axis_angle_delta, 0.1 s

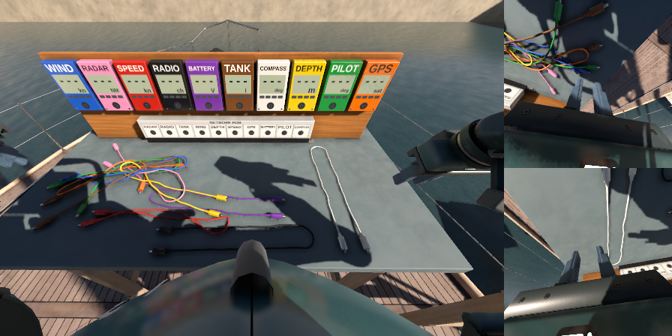R 362 -333 147, 35 0 -94, 0 100 0, 31. L 425 567 141, 25 7 -97, -26 97 0, 20. Base. Head 0 46. Camera 110 -1 440, 70 0 -72, 0 -100 0

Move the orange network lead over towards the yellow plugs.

right position: 0.0 0.1 0.0; rotation: -1.00 -0.01 -0.03 0.1
left position: 0.0 0.1 -0.1; rotation: -1.00 0.01 -0.04 0.1
base: 0.0 0.0 0.0
